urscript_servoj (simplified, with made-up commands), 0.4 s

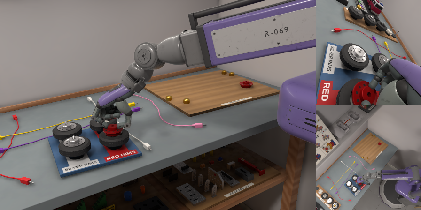R joints -32 75 27 14 -40 -23, 529 355 64, 0 0 -100, 68 74 0, 8, tips 17 28 104, 18 66 105, 7 34 79, -8 30 71, -17 31 64. Torso joints 714. Base. Camera -196 693 447, 77 -52 -37, -57 -82 -3
servoj([-0.5618, 1.3145, 0.027, 0.2518, -0.7022, -0.4055])
rq_move(234)
set_thumb([0.017, 0.028, 0.104])
set_index([0.018, 0.066, 0.105])
set_middle([0.007, 0.034, 0.079])
set_ring([-0.008, 0.030, 0.071])
set_little([-0.017, 0.031, 0.064])
set_torso([0.714])
set_base([0.000, 0.000, 0.0000])

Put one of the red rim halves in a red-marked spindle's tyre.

servoj([-0.5617, 1.2917, 0.030, 0.2589, -0.6802, -0.4149])
rq_move(227)
set_thumb([0.017, 0.026, 0.104])
set_index([0.018, 0.067, 0.105])
